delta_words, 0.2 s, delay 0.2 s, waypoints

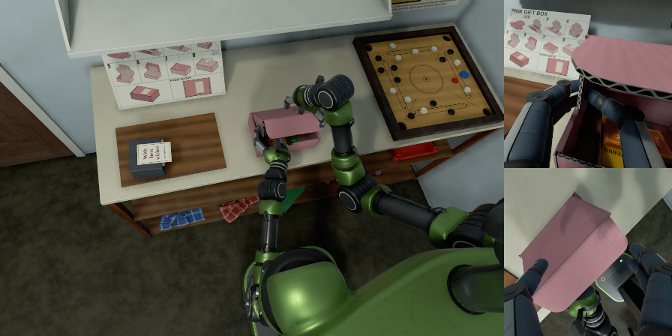R 258 915 561, 19 97 16, 88 -9 -47, 115, tips 0 -67 145, 12 65 147, -12 65 147. L 129 1021 554, -41 8 91, 91 -2 41, 0, tips 0 2 140, 12 -12 145, -12 -12 145. Base. Camera 1900, 8 93 37, 100 -9 0

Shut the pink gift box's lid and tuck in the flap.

R left 30 up 4 away 1 tipnear 10 cw 4 open 11t500493500i500507500m500507500 L right 1 down 2 tipnear 1t500486491i500515494m500515493 B500500500
